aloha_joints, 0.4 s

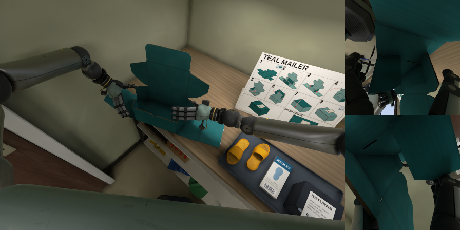R joints 63 44 -106 94 15 18 -4, 574 9 926, 33 93 -17, -85 37 38, 126, tips 0 -74 146, 23 76 145, 0 76 146, -23 75 146. L joints 84 48 -103 69 -56 32 -67, 614 278 889, 3 -54 -84, 100 -4 6, 126, tips 0 95 132, 23 -91 135, 0 -92 135, -23 -92 135. Torso joints 765. Base. Head 6 54. Camera 126 8 1481, 58 6 -82, 10 -99 0
[1.463, 0.840, -1.799, 1.199, -0.985, 0.559, -1.170, 1.00, 0.000, 0.095, 0.132, 0.023, -0.091, 0.135, 0.000, -0.092, 0.135, -0.023, -0.092, 0.135, 1.101, 0.763, -1.847, 1.633, 0.266, 0.319, -0.065, 1.00, 0.000, -0.074, 0.146, 0.023, 0.076, 0.145, 0.000, 0.076, 0.146, -0.023, 0.075, 0.146, 0.765, 0.000, 0.000, 0.000, 0.100, 0.951]

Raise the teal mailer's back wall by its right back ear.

[1.408, 0.821, -1.782, 1.205, -0.935, 0.527, -1.142, 1.00, 0.000, 0.088, 0.137, 0.023, -0.086, 0.139, 0.000, -0.085, 0.140, -0.023, -0.085, 0.139, 1.079, 0.752, -1.859, 1.621, 0.291, 0.313, -0.117, 1.00, 0.000, -0.072, 0.146, 0.023, 0.068, 0.149, 0.000, 0.076, 0.146, -0.023, 0.076, 0.146, 0.764, 0.000, 0.000, 0.000, 0.098, 0.950]
